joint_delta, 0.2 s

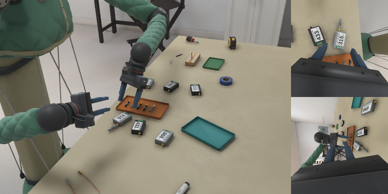R joints -18 22 21 128 -85 76 10, 506 -306 187, 40 88 -26, 21 -36 -91, 28. L joints 52 28 -82 116 -111 71 -33, 508 -116 80, -20 -42 -89, -91 42 0, 74. Torso joints 800. Camera 949 -1106 767, -29 80 -53, 95 31 -5

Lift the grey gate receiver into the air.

R499504498499502496575500 L496496497495495497500500
